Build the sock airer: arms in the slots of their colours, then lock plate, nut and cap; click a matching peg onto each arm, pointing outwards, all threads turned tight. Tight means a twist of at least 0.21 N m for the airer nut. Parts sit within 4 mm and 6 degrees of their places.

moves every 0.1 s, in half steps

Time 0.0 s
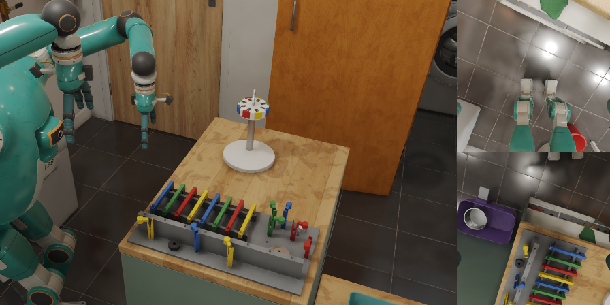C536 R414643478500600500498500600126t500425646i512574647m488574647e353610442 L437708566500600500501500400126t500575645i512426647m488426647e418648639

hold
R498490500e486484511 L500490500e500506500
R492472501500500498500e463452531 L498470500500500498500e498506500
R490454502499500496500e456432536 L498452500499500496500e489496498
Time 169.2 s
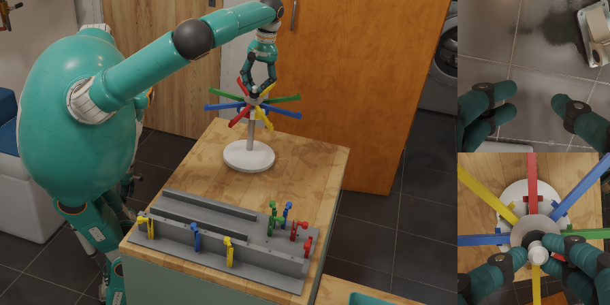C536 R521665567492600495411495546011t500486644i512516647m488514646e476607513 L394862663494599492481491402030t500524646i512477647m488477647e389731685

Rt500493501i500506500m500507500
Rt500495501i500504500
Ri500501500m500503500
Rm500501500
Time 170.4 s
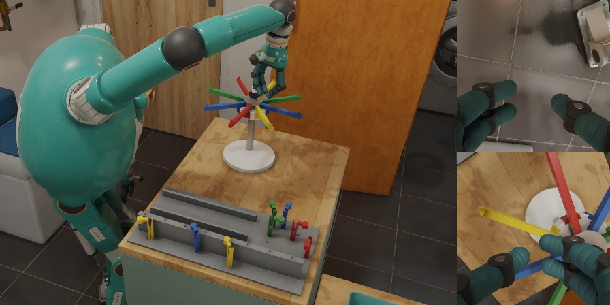C536 R527659545494600502438494578008t500488643i512513645m488514644e471607498 L394862663494599492481491402030t500524646i512477647m488477647e389731685

R529534385503562495500
R527538388501560496500t500497501m500502501
R527538388501560496500
R529542387501560494500e486534444
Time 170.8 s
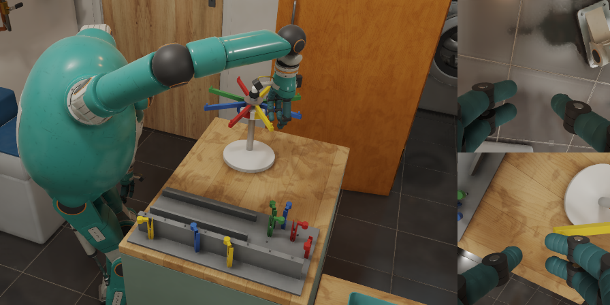C536 R534667521499600507479493597019t500481645i512518646m488518646e467612484 L394862663494599492481491402030t500524646i512477647m488477647e388731686

R529544389501560494500
R528546392501560494500
R528554392499558494500e493536463
R528554394497558494500e496538468
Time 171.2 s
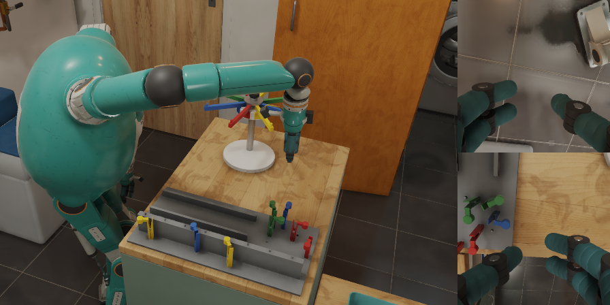C536 R541677497507600506522493597019t500481645i512518646m488518646e464619474 L394862663494599492481491402030t500524646i512477647m488477647e389731685

R527560398497556494500
R526564404497552494500
R520564419497544494500e506536487
R516562438497534496500
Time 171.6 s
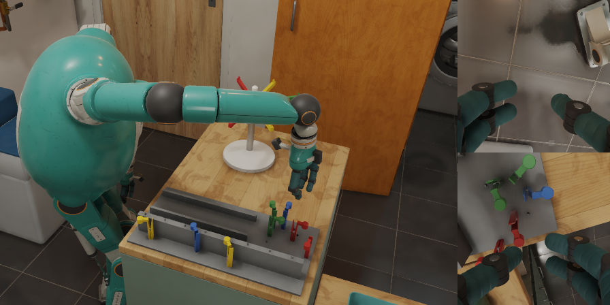C536 R547690477512599501557493582019t500481645i512518646m488518646e465627470 L394862663494599492481491402030t500524646i512477647m488477647e389731685

R509552460500522498500
R505536483500510498500
R501520496
R500508500
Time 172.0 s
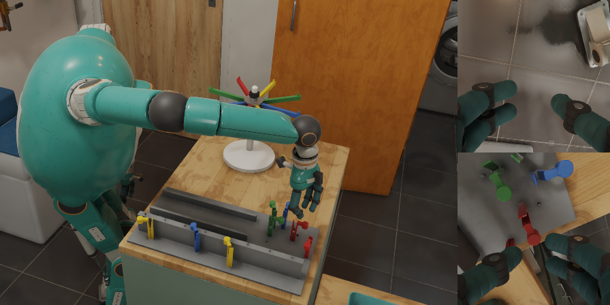C536 R548699472513599499565492576019t500481645i512518646m488518646e466630469 L394862663494599492481491402030t500524646i512477647m488477647e389731685

R500502500500500500500
hold
hold
R502510500
R502526500
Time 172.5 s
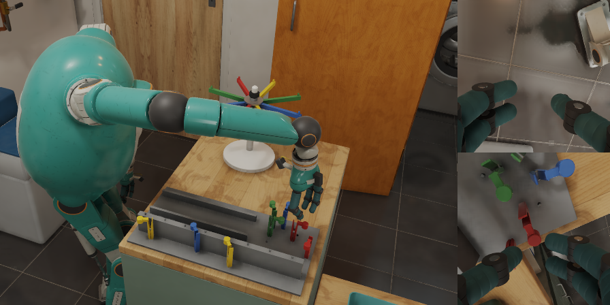C536 R549700471513599499565492576019t500481645i512518646m488518646e467631469 L394862663494599492481491402030t500524646i512477647m488477647e389731685

R504538501
R506540501500502500500
R506532501t500505500i500496500m500496500
R502522500
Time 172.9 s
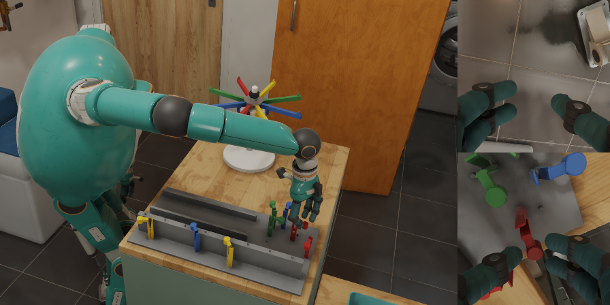C536 R550708472513599499565492575018t500482645i512518646m488517646e469634470 L394862663494599492481491402030t500524646i512477647m488477647e389731685

R500512500i500495500m500496500
Rt500505500i500495500m500495500
Rt500505500i500495500
Rt500499500i500495500m500501500
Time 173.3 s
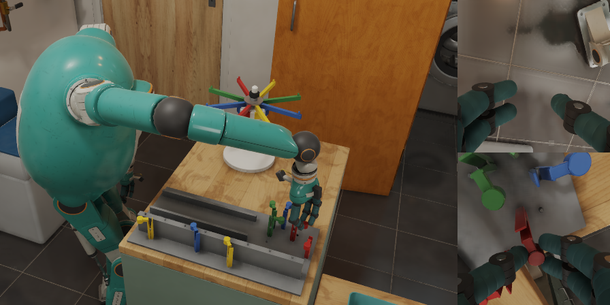C536 R550709472513599499565492575008t500487646i512512647m488514647e469634470 L394862663494599492481491402030t500524646i512477647m488477647e389731685

Ri500495500
Ri500495500m500500499
Ri500495500
Rt500509497i500495498m500493498
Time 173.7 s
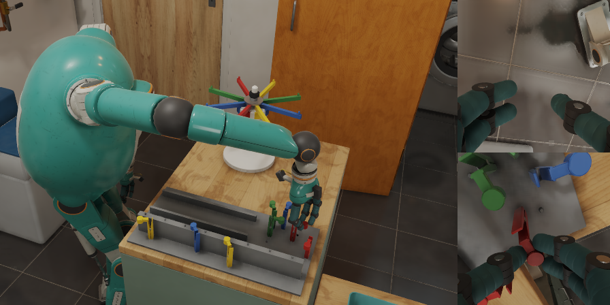C536 R550709472513599499565492575008t500485646i512507647m488515646e469634470 L394862663494599492481491402030t500524646i512477647m488477647e389731685

Rt500518492i500489494m500486495
Rt500516493i500491495m500488496
Rt500517491i500488493m500486494
R500488500t500521489i500485492m500483492
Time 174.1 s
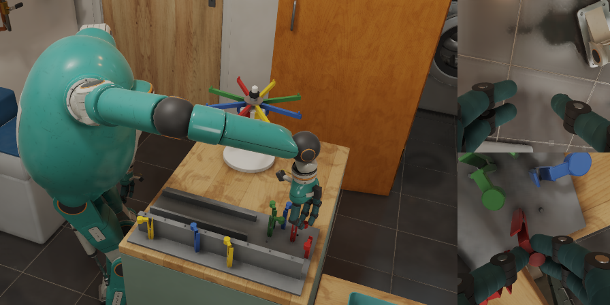C536 R550709472513599499565492575003t500489644i512505646m488513646e469634470 L394862663494599492481491402030t500524646i512477647m488477647e389731685

R500472500
R500440500m500482492
R500410500
R492398514500492500500
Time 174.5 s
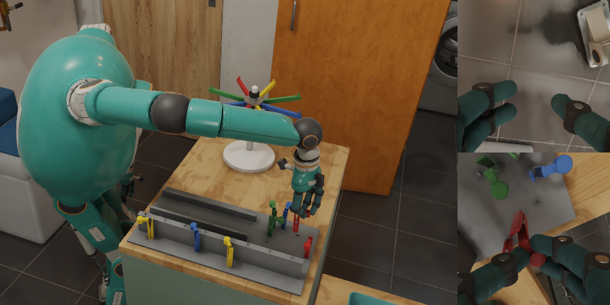C536 R550697472513599499565492575002t500489644i512505645m488512646e467630470 L394862663494599492481491402030t500524646i512477647m488477647e389731685

R476408535500478502500
R458424560498464502500e463466488
R443442581498452500500e456470483
R435452595500446500500e458476481
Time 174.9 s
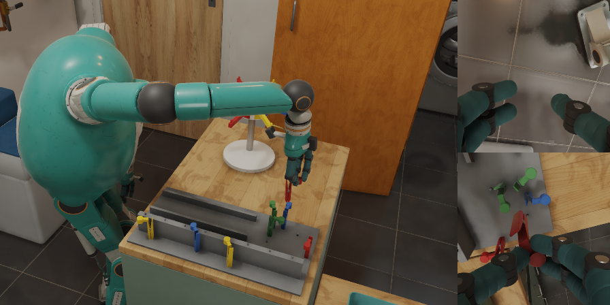C536 R541680483513599502545492589002t500489644i512505645m488512646e460623467 L394862663494599492481491402030t500524646i512477647m488477647e389731685

R434462597498444502500t500523488i500483491m500480491
R436450597500442500500t500525485i500481489m500478489
R434454597500442502500t500528483i500479488m500475488
R434454597500444502500
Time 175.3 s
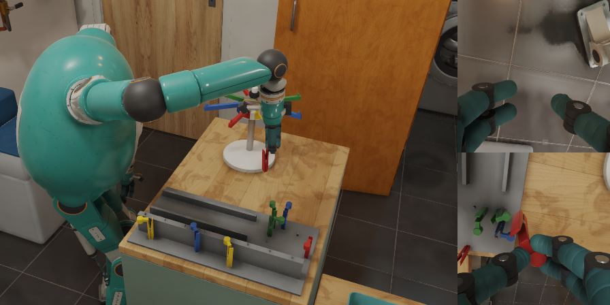C536 R527671503511599506505494600001t500490644i512505645m488512646e454621465 L394862663494599492481491402030t500524646i512477647m488477647e389731685

R434454597500444500500
R433454595500444500500m500475487e496474515
R435454595500444500500
R443464583500452502500
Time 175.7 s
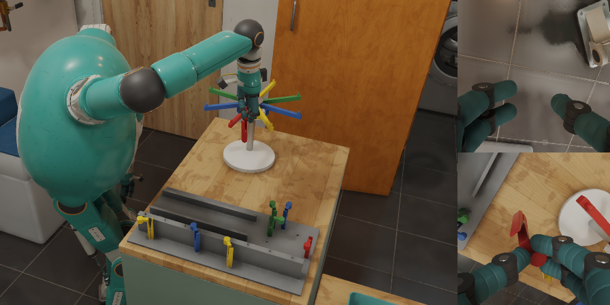C536 R512661524508599509464495593001t500490644i512505645m488512646e453616467 L394862663494599492481491402030t500524646i512477647m488477647e388731686

R456480564500462502500t500525485i500481489m500477488
R474502539500476500500t500526485i500480489m500476488
R489518516t500521489i500484491m500480490
R498518502t500519491i500486493m500482492
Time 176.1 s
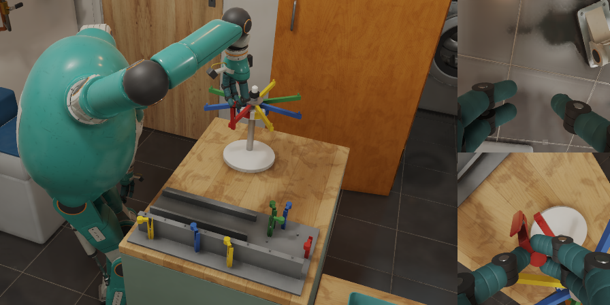C536 R505660533507599510447495585001t500490644i512505645m488512646e454614470 L394862663494599492481491402030t500524646i512477647m488477647e388731686

R500508498502500502500
R500502500t500519490
hold
hold
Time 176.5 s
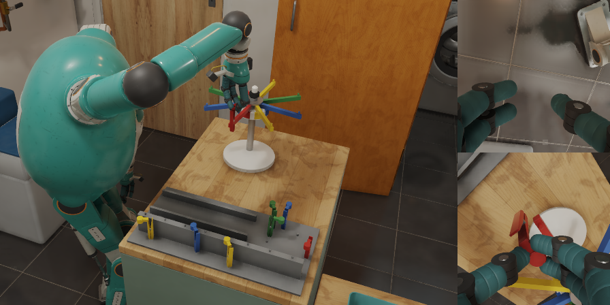C536 R505661533506599511447494584002t500489644i512505645m488512646e454614469 L394862663494599492481491402030t500524646i512477647m488477647e388731686

R494506503496504503500
R485518509493512507500
R483526509493512507500
R491532506497506505500
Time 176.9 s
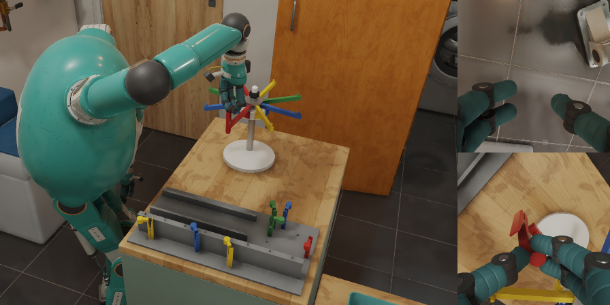C536 R502664534503600507452496588002t500489644i512505645m488512646e455614470 L394862663494599492481491402030t500524646i512477647m488477647e388731686

R498530500
R500526498
R502518500
R502514500
